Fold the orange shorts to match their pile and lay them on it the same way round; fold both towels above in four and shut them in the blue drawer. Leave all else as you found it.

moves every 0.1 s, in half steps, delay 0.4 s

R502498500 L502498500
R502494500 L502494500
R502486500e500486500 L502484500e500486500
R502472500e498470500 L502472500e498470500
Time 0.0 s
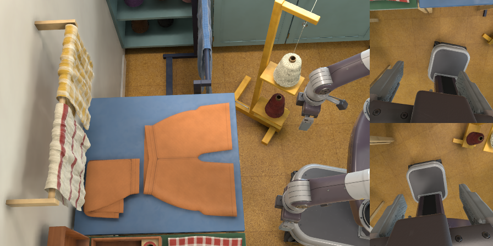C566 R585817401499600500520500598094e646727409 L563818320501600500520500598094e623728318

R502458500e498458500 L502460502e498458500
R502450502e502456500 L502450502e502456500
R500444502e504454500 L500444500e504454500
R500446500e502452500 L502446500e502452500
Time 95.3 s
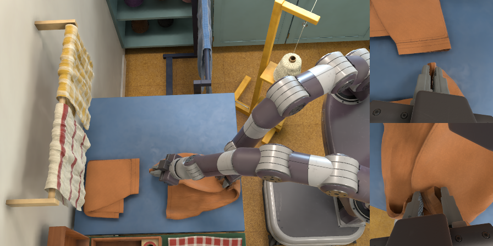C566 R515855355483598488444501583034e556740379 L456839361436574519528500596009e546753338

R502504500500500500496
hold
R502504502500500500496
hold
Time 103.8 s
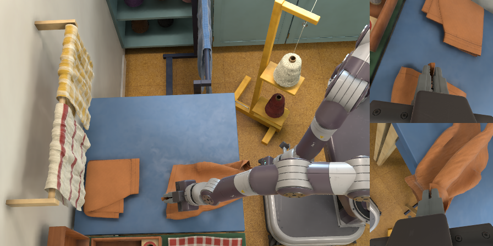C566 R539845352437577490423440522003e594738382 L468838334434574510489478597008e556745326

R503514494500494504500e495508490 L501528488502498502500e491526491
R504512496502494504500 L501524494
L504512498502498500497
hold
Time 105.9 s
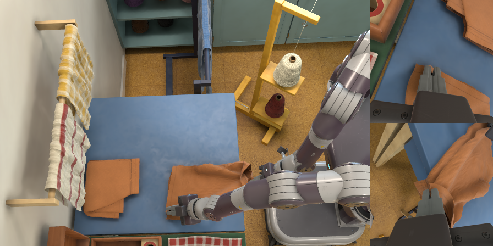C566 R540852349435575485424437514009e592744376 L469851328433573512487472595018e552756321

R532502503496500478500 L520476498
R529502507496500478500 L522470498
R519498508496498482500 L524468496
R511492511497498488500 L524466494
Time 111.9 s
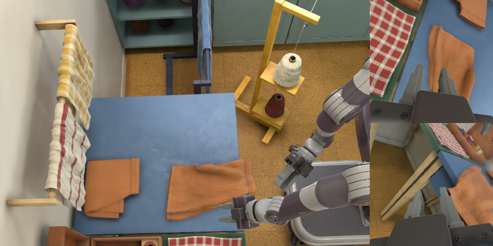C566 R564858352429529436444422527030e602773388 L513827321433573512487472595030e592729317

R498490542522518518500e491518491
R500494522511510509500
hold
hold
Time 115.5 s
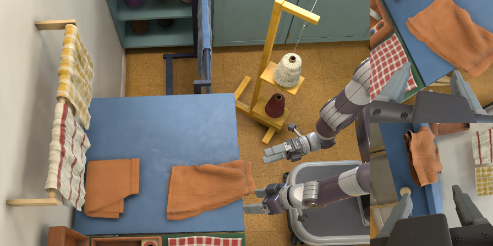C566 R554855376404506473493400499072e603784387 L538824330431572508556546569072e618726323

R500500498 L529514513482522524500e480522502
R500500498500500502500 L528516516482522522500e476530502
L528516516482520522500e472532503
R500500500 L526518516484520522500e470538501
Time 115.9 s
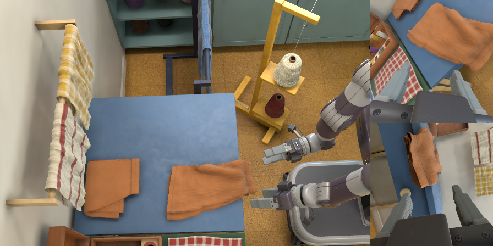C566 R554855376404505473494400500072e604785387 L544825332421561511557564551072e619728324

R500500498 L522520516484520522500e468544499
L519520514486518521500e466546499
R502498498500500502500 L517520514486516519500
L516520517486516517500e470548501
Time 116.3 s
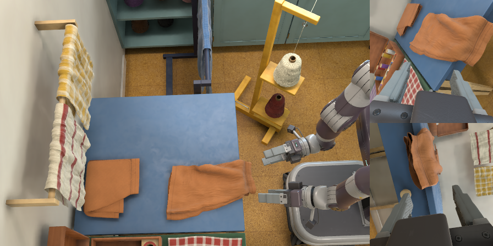C566 R554856375404505473495400500072e604785386 L549829335414549516552579532072e614734324

R500498498 L514520517487516517500
R500500498 L510520517489514517500e468548499
L508520517489512515500
L505522516491506515500
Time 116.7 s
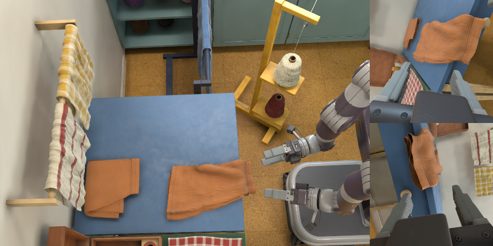C566 R553856375404504473495400500072e604786386 L553834338411538523542589516072e608743324

R500498500500500502500 L503522514495500516500
L503526512497496516500
R500500498 L501528512497494516500
L501530512499494514500
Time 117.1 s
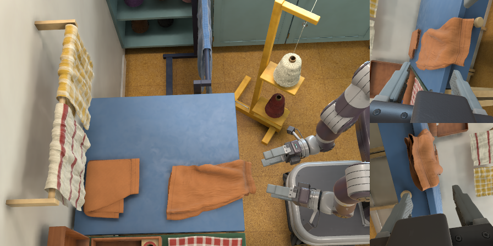C566 R553856374404504473496400500072e604786386 L555839342409530530532595503072e602753325

L501528512499494514500
L501528510499496512500
R502498500 L501526510499496510500
L501524510499496510500
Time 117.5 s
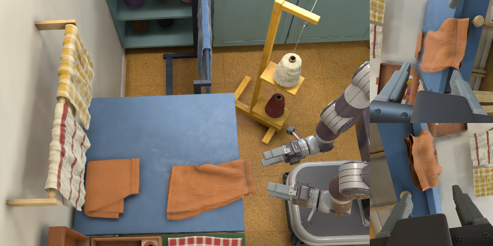C566 R553856374404503473497400500072e604787386 L555844345406519527520598501072e601765330

L501524510499496510500
L499524508499496508500
R502500498 L499520508499496508500
L502512504
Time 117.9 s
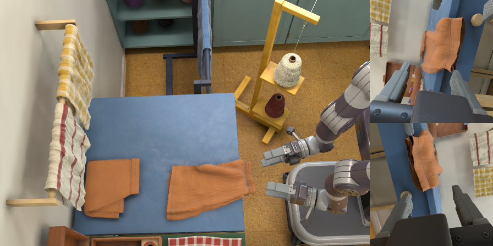C566 R553856374404503473496400500072e604787385 L554851347404510524511599501072e602777335

R502498500 L502504502
hold
hold
R490508497500500502514 L490506501500500502514
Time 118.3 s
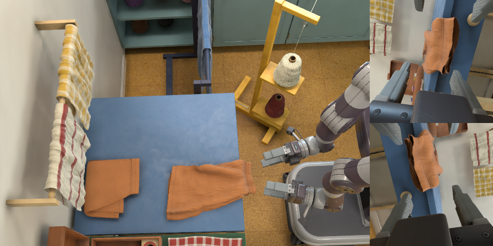C566 R553856373404503473496400500072e604787385 L554856349402504521504600500072e604786339

R479516492500500504500 L478516502500500504500
R477516490499500506500 L472516503498500504500
R477510490 L472510503498500504500
R475504492500500502500 L470504503
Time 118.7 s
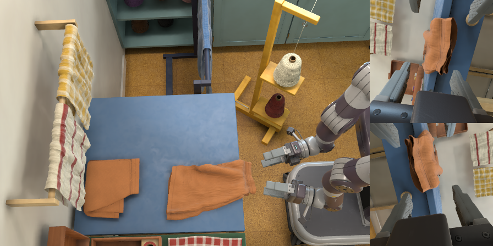C566 R553857373404503473497400500073e604787385 L553857349402503521503600500075e604787339

R471500495 L466500503
R467498495 L462498503
R465498495 L458498502
R470498497 L460498502
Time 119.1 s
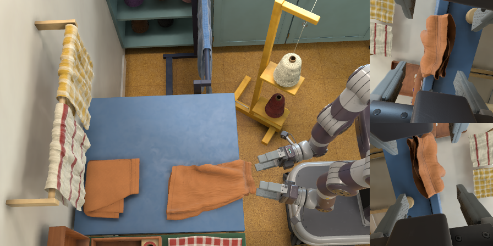C566 R547860371404500473500400501086e603792386 L547860349402500521500600500086e602792338

R474498496 L466498501
R480496498 L476498502
R488498499 L484498501
R494494501 L492494501e486496501
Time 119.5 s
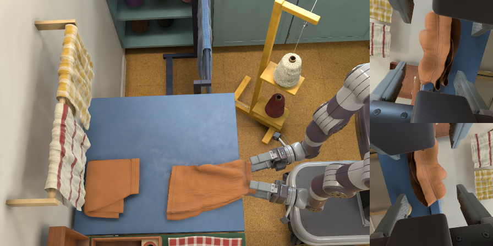C566 R540860370404500473500400500086e600792387 L538860350402500521500600500086e600792336

R500490500 L500490500e488492501
R502486500 L506484499e492486503
R502482500 L510480501
R502478500 L514476501
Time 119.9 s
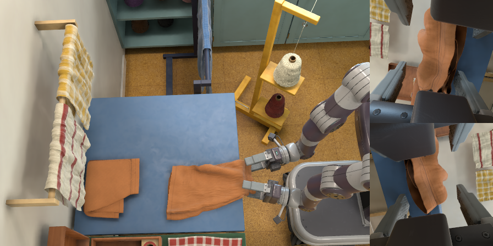C566 R536860369404500473500400500086e598792388 L533860350402500521500600500086e598792336

R502478500 L516476501
R502486502 L512482501
hold
hold
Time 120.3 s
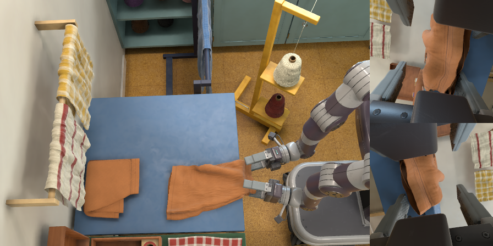C566 R536857369404500473500400500086e598789388 L534857350402500521500600500086e596789336

hold
hold
hold
R502498498
R500498498
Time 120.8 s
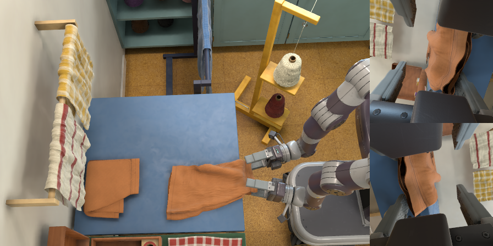C566 R536855370404500473500400500086e597787388 L536854350402500521500600500086e596786337

hold
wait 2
R502500500500500500493 L502500500500500500493
R502502500 L502504500
R502502500500500498493 L502506500500500498493
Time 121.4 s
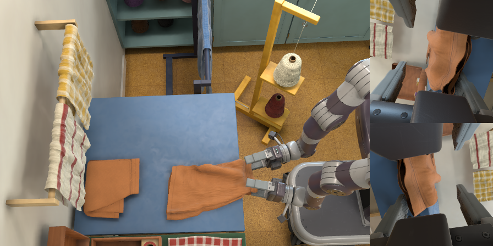C566 R535854369404500473500400500086e597787388 L536854350402500521500600500086e596786337

R502504500 L502506502
R502504500500500498493 L502504502500500498493
R502504500 L504504500
R502502502500500500493 L502502500500500500493
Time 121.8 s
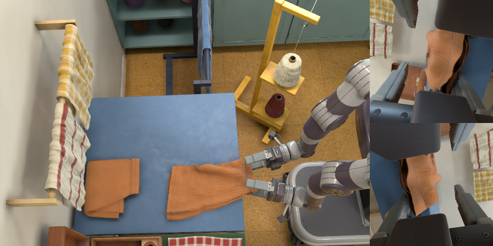C566 R535855369404500473500400500072e597787388 L536855350402500521500600500072e596786337

hold
R502498500500500500493 L502498502500500500493
hold
R502498500500500500493 L502496500500500500493
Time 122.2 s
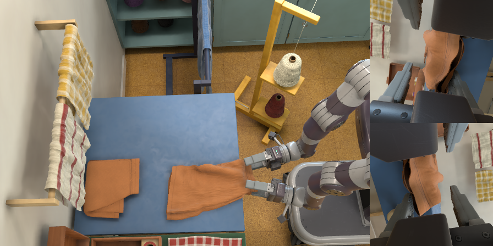C566 R535856369404501473499400500058e597787388 L536856350402502521502600500058e596787337

hold
R500498502500500500493 L500498500500500500493
hold
R502498500500500500493 L502498500500500500493
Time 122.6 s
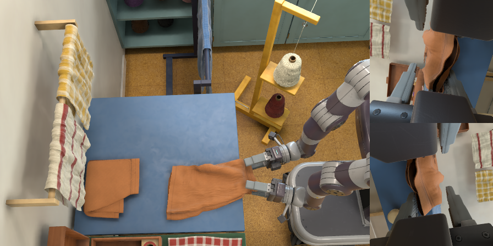C566 R536856369404501473499400500044e597788388 L536856350402502521502600500044e596787337

hold
R502498500500500500493 L502498500500500502493
hold
R502498500500500500493 L502498502500500500493
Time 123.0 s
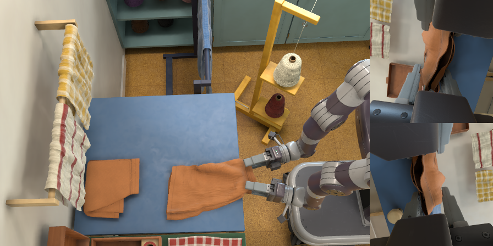C566 R535856369404501473499400500030e597787388 L536856350402502521502600500030e596787337

hold
R502498502500500500493 L500498500500500500493
hold
R500498500500500502497 L502498500500500500497
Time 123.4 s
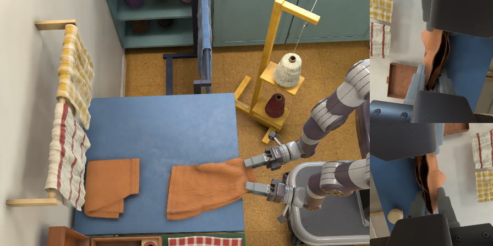C566 R535856369404502473498400500016e597787388 L536856350402501521501600500016e596787337

R500496500500500500500 L502496502
R498488500500500496500 L498488500500500496500
R494478503499500494500 L494480501499500494500
R490472503499500494497 L490472501501500494497
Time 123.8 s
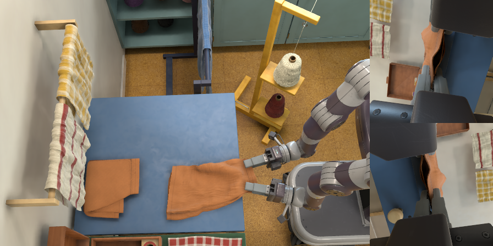C566 R536856369404502473498400500006e597787388 L536856350402502521502600500007e596787337

R484466503501500494500 L484466499501500494500
R474458502501500492500 L474458500499500492500
R464452501499500492500 L464452499499500490500
R456446502499500490500 L454446500501500490500
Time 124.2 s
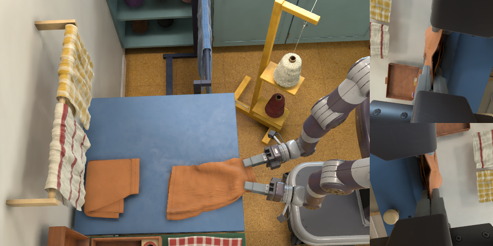C566 R534853369404504473496400500006e597784388 L535853350402505521505600500007e596784337

R448442503501500490500 L448440501501500492500
R444438503 L444438501499500494500
R442438503500500496500 L442438499
R440436501 L440434499500500498500
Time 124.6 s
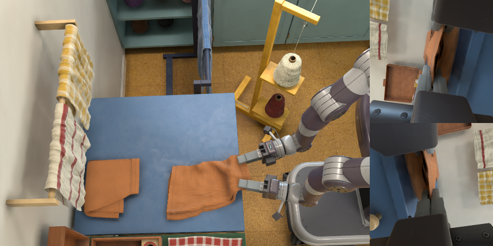C566 R528844370404510472490401500006e594773390 L529845350403511521511599500007e594772336

R438434502500502498500 L438434500500500496500
R440436501500502496500 L440436499
R444440501 L444438499500500498500
R446444501 L448442501
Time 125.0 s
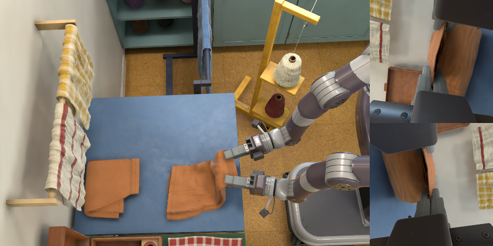C566 R515831370405514472485401500006e591759394 L516831350403514521515599501007e592759334

R450448503 L452450500
R454450502 L454452500
R456454502 L456452500
R460456502 L460456500
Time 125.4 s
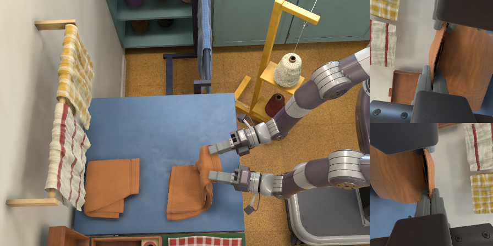C566 R502818370405516473483401500006e589750396 L503818350404516521517599500007e591749332

R466464501 L468464499
R482478502 L482478500
hold
hold
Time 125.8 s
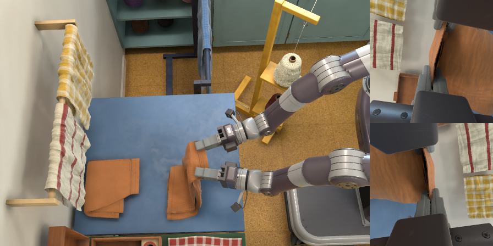C566 R492808370405516473483401500006e588745398 L492808350404516521517599501007e590745331

hold
hold
hold
hold
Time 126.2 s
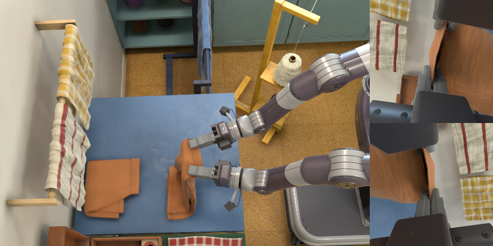C566 R488805370405516473483401500006e587743399 L488805350404516521517599501007e589743331

hold
hold
hold
hold
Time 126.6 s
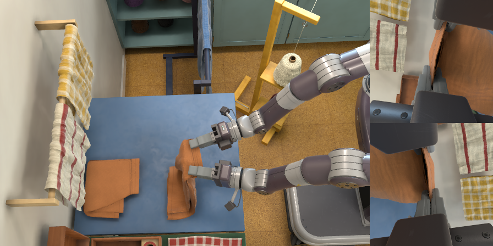C566 R488805370405516473483401500006e587743399 L488805350404516521517599501007e589743331

hold
B501500500
B506500500
B516500500
B527500500
L494502499500500498500 B537500500
L496502498 B546500500
B552500500
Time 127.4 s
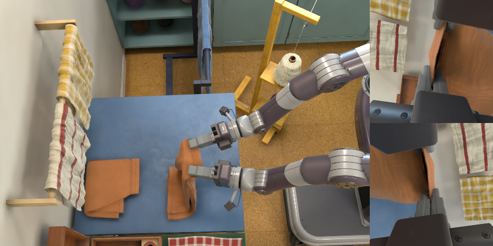C566 R487804370405516473484401500006e586743398 L488804350404516521517599501007e588743331

B556500500
B559500500
B560501499
L502498500 B557501499
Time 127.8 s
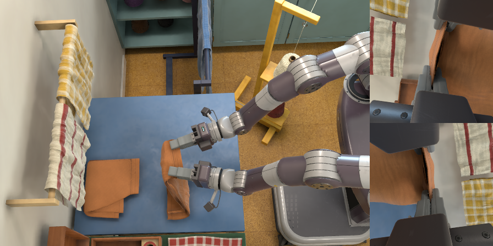C566 R469805369405516473483401500006e571744398 L470805349404517521517598501007e573743330

B554500500
B548500500
B540500500
B531500500
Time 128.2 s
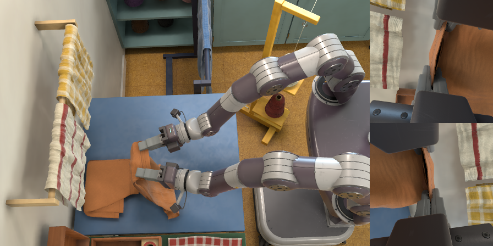C566 R444805369405516473483401500006e546744397 L444805348404517521518598500007e548743329

B522500500
B511500500
hold
hold
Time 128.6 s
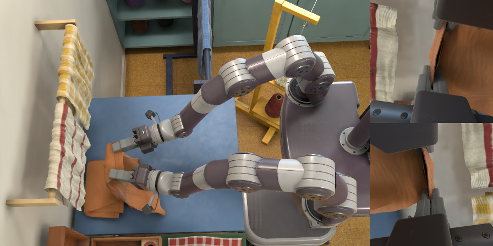C566 R424805368405516473483401500006e525743396 L425805348404517521518598501007e527743328

hold
hold
hold
hold
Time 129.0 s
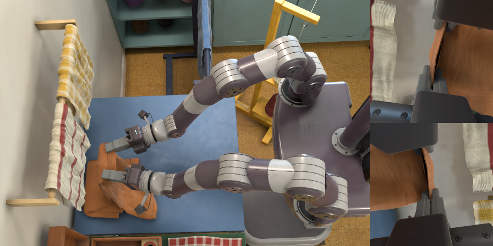C566 R420805368405516473483401500006e519743396 L421805348404517521517598501007e521743328

hold
hold
hold
R502482500 L504482500500500502500
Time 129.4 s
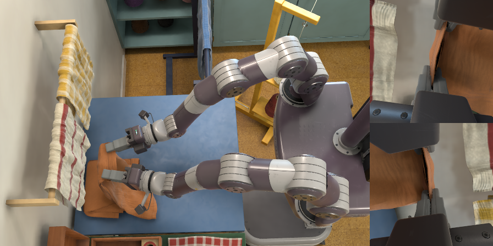C566 R420805368405516473483401500006e519743396 L421805348404517521518598501007e521743328

R502466498500500502500 L504466498
R504458498 L506456495500500504500
R504458500500500504500 L506458497
R502462500 L504460498500500504500
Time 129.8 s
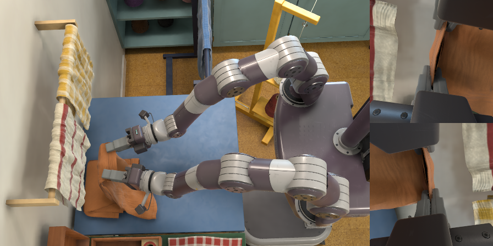C566 R421805368405516473483401500006e519743396 L421805348404517521517598501007e521743328

R500464500500500502500 L500462498
R500464500500500504500 L500464498498500504500
R498464500 L500466498
R496466500500500504500 L498468498500500504500
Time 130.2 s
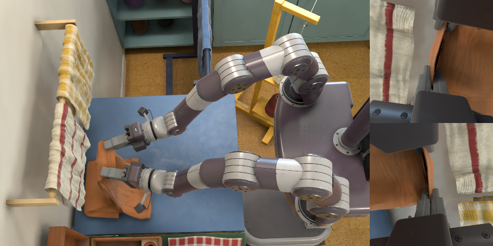C566 R421796367405514473485401500006e521739396 L421796347403515521515599501007e524738328

R494468501 L494468499
R492470503498500504500 L492468499500500504500
R492472503 L492470501
R496482502 L496482500
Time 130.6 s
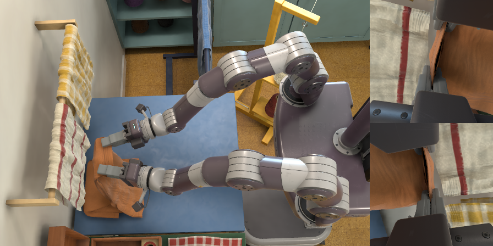C566 R420789367405512473487401499006e523735397 L421789347403512521513599500007e525734327

hold
hold
hold
hold
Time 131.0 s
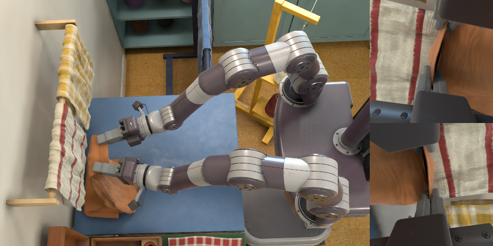C566 R418784367404510472489401500006e524733397 L419784347403510521511599501007e526732327

hold
hold
hold
hold
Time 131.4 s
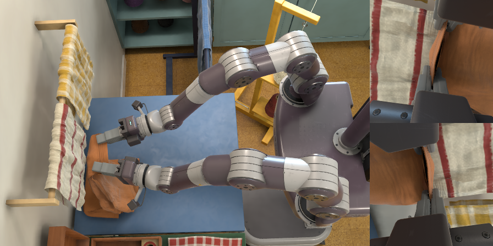C566 R418784367404510472489401500006e524732397 L419784347403510521511599501007e526732327

hold
hold
hold
hold
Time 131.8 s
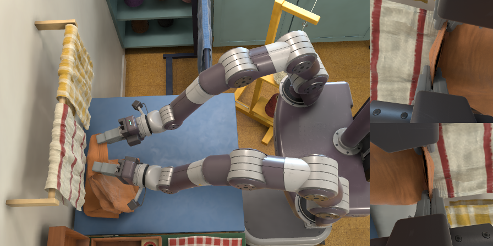C566 R418784367404510472489401500006e524732397 L419784347403510521511599501007e526732327

hold
hold
R498502504494506503500 L496498500494504503500
R493508507490510503500 L488500503488510503500
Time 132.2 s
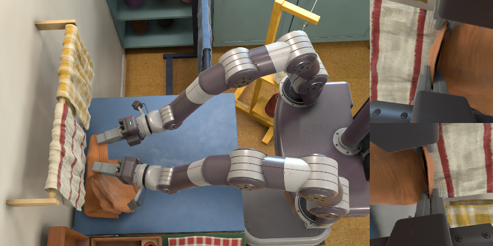C566 R418784367404510472489401500006e524732397 L419784347403510521511599501007e526732327

R489512507486512503500 L482502504486512503500
R487516507486514503500 L480504504486512503500
R487520509490512501500 L478510504490510501500
R485524509494510501500 L474514504492510501500
R481524510494510501500 L474520504494510501500
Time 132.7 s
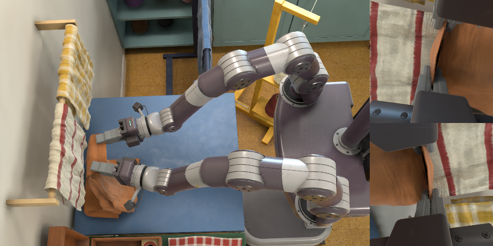C566 R417785368403508476491401505006e523734397 L417784347404510525509599495007e525733326

R479524510494512501500 L474520504496510500500
R479520508 L476516502
R482514506500504500500 L478510500498502502500
R484508505 L482506500498502502500
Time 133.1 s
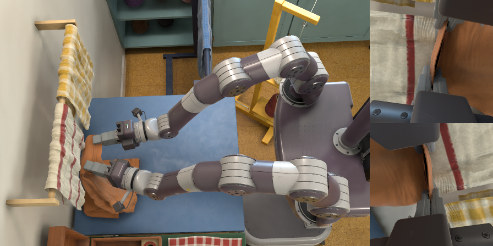C566 R413789369402505483492401513006e520739394 L411787349406512532508599487007e521737325

R484506505500502500500 L484504499
R484506505500504500500 L486504497500502500500
R486506503 L486502497
hold
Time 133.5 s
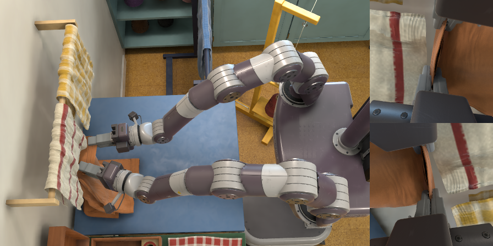C566 R408793369401505487493401515006e517745393 L405790350407512535507599485007e516743324

R500498504
hold
hold
hold
